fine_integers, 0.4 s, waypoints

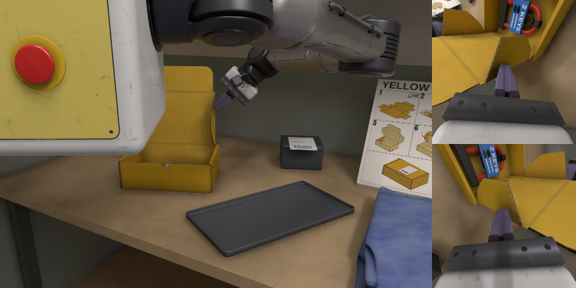R 589 -227 200, 9 70 -71, 9 71 70, 0. L 618 20 200, -8 -70 -71, 8 71 -70, 0. Base. Camera -415 -222 417, 95 1 -31, 0 -100 -1
58874,-22741,19975,1799,28588,11705,0,61753,2028,19999,-1686,-28602,11780,0,0,0,0

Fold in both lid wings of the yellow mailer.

53570,-21713,17487,1736,28498,11839,4,56365,2361,17493,-1717,-28556,11819,0,4,12,2
